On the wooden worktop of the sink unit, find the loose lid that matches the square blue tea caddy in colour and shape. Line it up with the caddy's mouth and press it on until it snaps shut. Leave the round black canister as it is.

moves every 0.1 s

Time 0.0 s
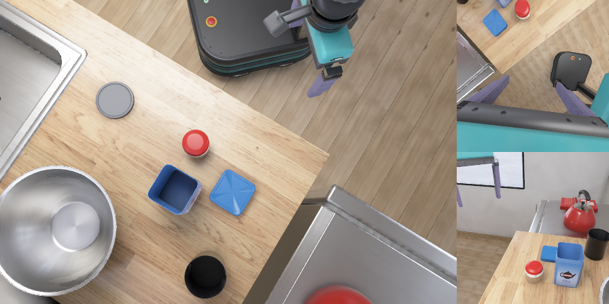C582 R535677319500600500477500597128e532616342

R500500500500500500480
R497503495499498501500
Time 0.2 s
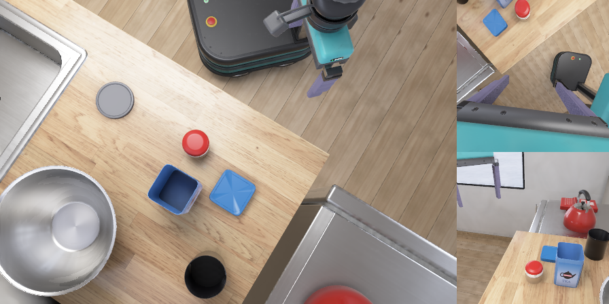C582 R535677319500600500477500597128e532616342

R493509488497496504500
R486517477494491508500
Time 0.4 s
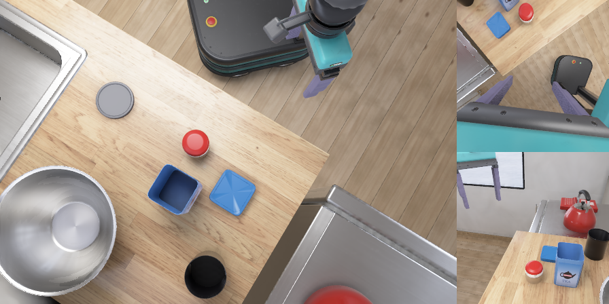C582 R533679316496600497473502596108e532618341

R481523466492487511500
R476528458490483515500
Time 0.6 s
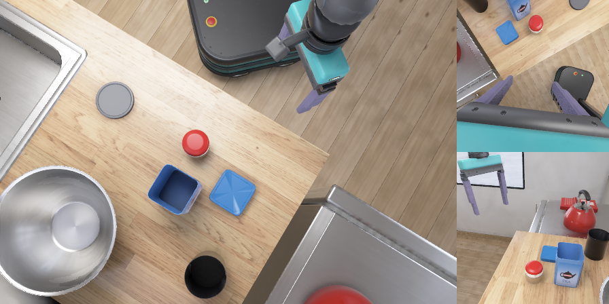C582 R529685308488599490462505593108e533622339

R474531454487481517500
R473532452486479519500
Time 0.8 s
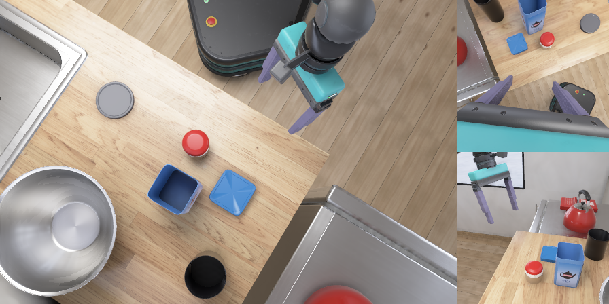C582 R523692298478595479449507585108e535630337

R473532451485478519500
R474532451485478519500
